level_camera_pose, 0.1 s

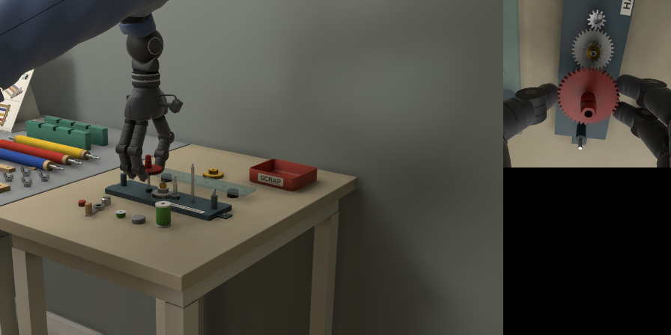R -216 435 1442, 1 100 -1, -49 0 -87, 55, tips 0 -40 177, 15 38 178, -15 38 178. Base. Camera 506, 1 29 96, 100 -2 0
R446609610501600499451500413055t500500500i500500500m500500500 B500500500

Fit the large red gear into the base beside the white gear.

R446609610501600499451500413040t500509498i500492499m500493499
